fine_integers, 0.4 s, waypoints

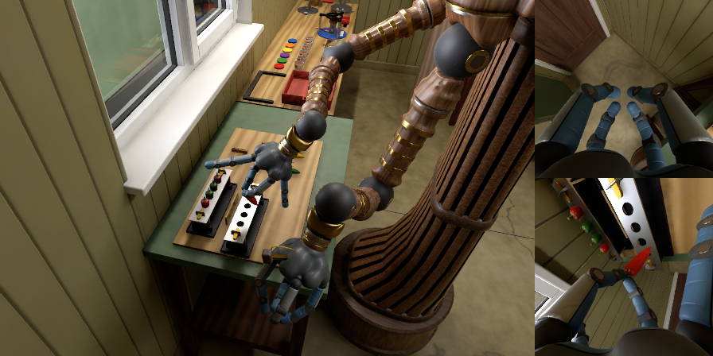R 543 482 202, 55 30 -78, -48 88 0, 3, tips 0 -10 179, 144 0 159, 0 12 179, -144 0 159. L 314 816 211, 22 53 -82, 96 4 29, 25, tips 0 22 179, 22 0 179, 0 -22 179, -22 0 179. Camera 186 1207 981, 28 -69 -67, -92 -39 2
54271,48169,20231,-6216,24031,2112,274,0,-1033,17912,14435,2,15915,-11,1201,17939,-14434,2,15916,31360,81642,21116,-18615,-21175,-8480,2468,0,2215,17917,2187,13,17866,13,-2213,17929,-2211,5,17911

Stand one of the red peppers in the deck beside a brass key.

54200,52299,18176,-6206,23974,2218,0,0,-840,17806,14436,1,15929,0,945,17803,-14436,2,15929,31363,81629,21098,-18626,-21181,-8478,2500,0,2268,17988,2197,16,17864,18,-2219,17936,-2215,12,17917
